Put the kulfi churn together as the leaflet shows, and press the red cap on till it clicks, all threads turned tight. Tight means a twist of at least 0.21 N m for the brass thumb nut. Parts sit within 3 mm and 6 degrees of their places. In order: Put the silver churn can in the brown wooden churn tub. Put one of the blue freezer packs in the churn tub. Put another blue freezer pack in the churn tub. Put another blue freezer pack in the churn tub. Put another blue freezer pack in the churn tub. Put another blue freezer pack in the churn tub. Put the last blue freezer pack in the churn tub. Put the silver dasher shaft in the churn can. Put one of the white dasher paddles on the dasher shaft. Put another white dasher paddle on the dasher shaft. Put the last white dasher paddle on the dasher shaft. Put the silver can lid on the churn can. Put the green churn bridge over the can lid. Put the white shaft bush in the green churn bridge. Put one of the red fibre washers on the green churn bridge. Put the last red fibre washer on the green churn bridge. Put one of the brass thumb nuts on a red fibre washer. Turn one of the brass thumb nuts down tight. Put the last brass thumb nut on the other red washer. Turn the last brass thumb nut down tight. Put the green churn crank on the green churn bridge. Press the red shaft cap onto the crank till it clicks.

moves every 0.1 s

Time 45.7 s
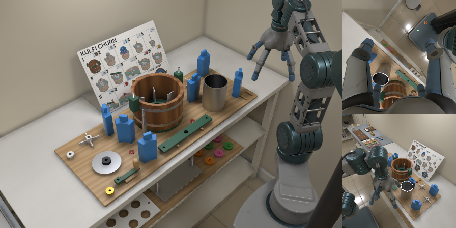C542 R595681514500600500426500432160t500407658i593500658m500593658r407500658e608637446

hold
R500497500
R500490500e500491500
R500483500e500482500
R500481500e500478499
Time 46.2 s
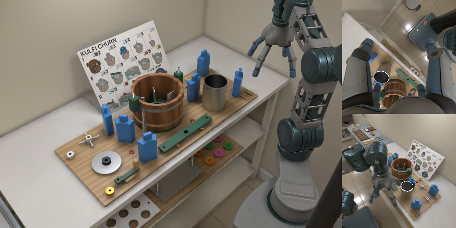C542 R595676514500600500426500432160t500407658i593500658m500593658r407500658e608633446

R500485500e500483499
R500492500e500491500
hold
hold
hold
B507500497
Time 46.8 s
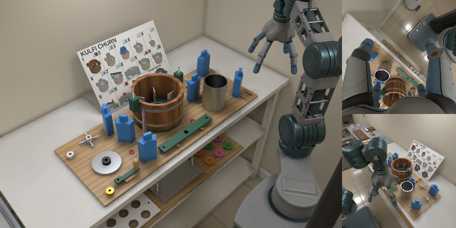C542 R595673514500600500426500432160t500407658i593500658m500593658r407500658e608629446

B520500493
B535500487
B546499483
B553499480
B556499480
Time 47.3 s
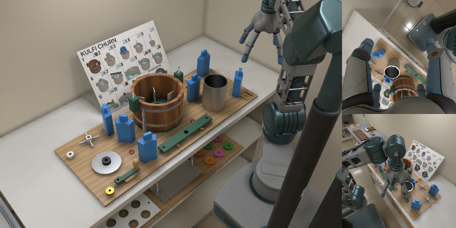C542 R588673529500600500423500436160t500407658i593500658m500593658r407500658e597629461

B554499481
B547499483
B536499488
B522500493
hold
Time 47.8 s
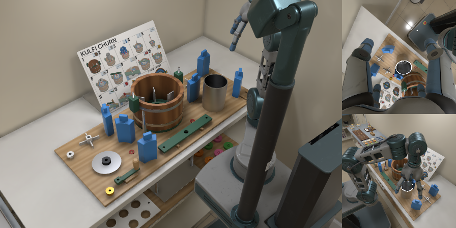C542 R580673548500600500419500441160t500407658i593500658m500593658r407500658e586629479

hold
hold
hold
hold
hold
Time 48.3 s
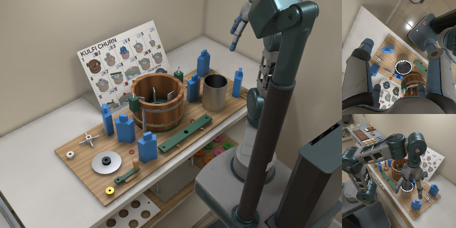C542 R581673548500600500419500441160t500407658i593500658m500593658r407500658e586629479

hold
hold
R497499500t500508500i492500500m500492500r508500500
R494499499500501500500t500512500i488500500m500488500r512500500
R487511499500502500500t500511500i489500500m500489500r511500500
R481525498500503500500t500511499i490500499m500490499r510500499
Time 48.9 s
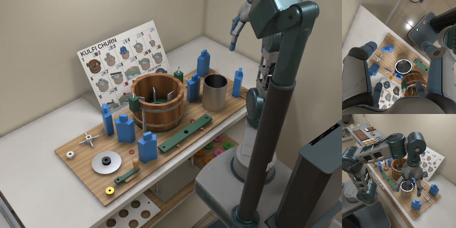C542 R579673547500600500419500442149t500416658i585500658m500585658r415500658e585629478

R475534498500503500500t500511500i489500500m500489500r511500500
R472538497500503500500t500507500i494500500m500494500r506500500
R471540497500502500500t500509501i486500501m500486501r514500501
R471540497500503500500t500503500i496500500m500497500r503500500
R471540497501503500500t500508501i489500501m500489501r511500501
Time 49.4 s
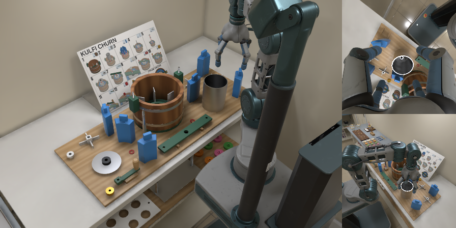C542 R564694546500600499415500447119t500431658i569500658m500569658r431500658e582629477

R471539497501503500500t500521498i470500497m500470497r530500497
R475536497t500498499i502500499m500502499r498500499
R480532498500502501500
R489524498
R496515499t500495500
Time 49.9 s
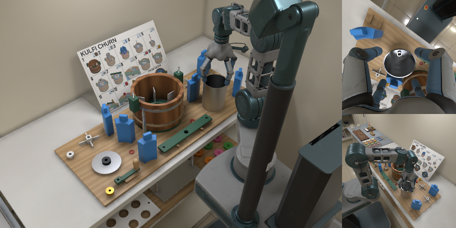C542 R552713545500600499413500450118t500431657i567500658m500568658r432500658e577629480

R500507500m500503500r497500500
hold
hold
hold
R499504499500501500500
R498508499
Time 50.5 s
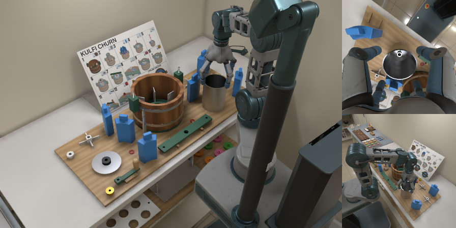C542 R552715545500600500413500450122t500430657i570500657m500571658r429500658e577629481

R498515499
R499519500
R500517500
R500511500
R500506499
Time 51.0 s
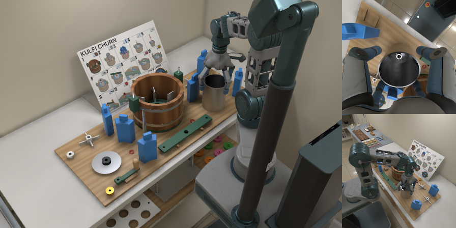C542 R551723545500600500413500451122t500430657i570500657m500571658r429500658e576629483

hold
hold
hold
Rt500512500i488500500m500488500r512500500
hold
Rt500512500i488500500m500489500r511500500
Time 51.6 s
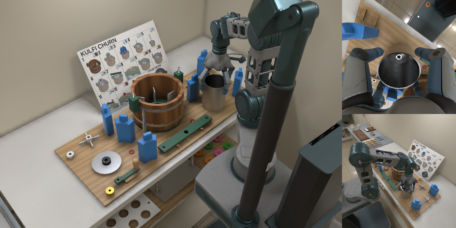C542 R551723545500600500413500451106t500438658i563500657m500563658r437500658e576629483

Rt500511500i488500500m500489500r511500500
Rt500506499m500491499r509500499
Rt500519497i471500495m500470495r530500495
Rt500531492i453500485m500452485r548500485
Rt500535490i448500481m500448482r552500482
Rt500534491i449500482
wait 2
